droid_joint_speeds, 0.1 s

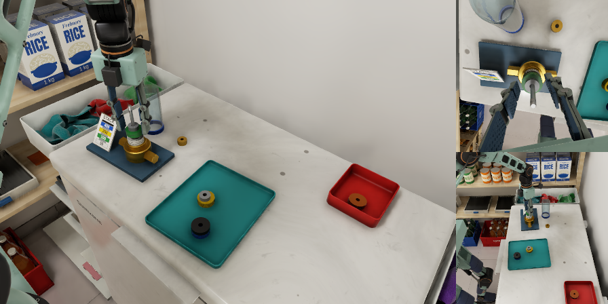R joints -23 39 20 94 -17 50 22, 453 321 118, 1 -1 -100, 47 -88 1, 51. Torso joints 413. Base. Camera 97 -269 605, 58 48 -66, 65 -76 3

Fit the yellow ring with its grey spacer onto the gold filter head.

[0.11, -0.29, 0.05, 0.19, 0.08, 0.08, -0.08, 0.63, 0.000, 0.000, 0.000, 0.00]
